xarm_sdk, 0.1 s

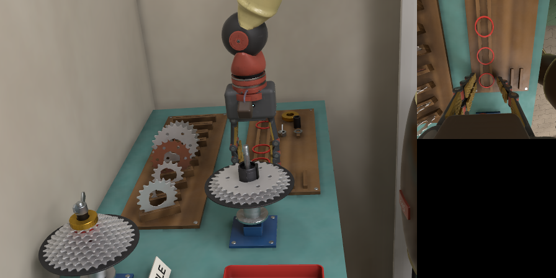R 456 -120 28, 0 0 -100, -100 9 0, 54. Base. Camera 445 867 577, 9 -90 -43, -99 -4 -12
arm.set_servo_cartesian([456.4, -120.2, 27.8, 179.8, -0.1, -95.1])
arm.set_gripper_position(345)
base.move(0.0, 0.0, 0.0)

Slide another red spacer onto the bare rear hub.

arm.set_servo_cartesian([455.7, -120.1, 27.2, 179.8, -0.1, -95.1])
arm.set_gripper_position(235)
